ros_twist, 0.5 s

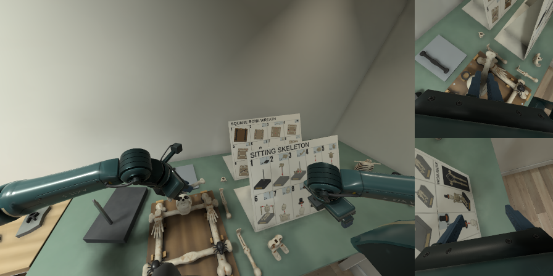R 261 -465 137, -2 -57 -82, -100 2 1, 92. L 422 -30 180, 25 -51 -82, -90 -44 0, 15. Base. Camera 116 -22 570, 81 -21 -55, -25 -97 0

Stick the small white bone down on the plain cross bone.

right_twist: {linear: {x: 0.000, y: 0.000, z: 0.000}, angular: {x: 0.00, y: 0.00, z: 0.00}}
right_gripper: {position: 0.092}
left_twist: {linear: {x: -0.134, y: 0.016, z: -0.047}, angular: {x: 0.00, y: -0.01, z: -0.72}}
left_gripper: {position: 0.000}
cmd_vel: {linear: {x: 0.000, y: 0.000}, angular: {z: 0.000}}
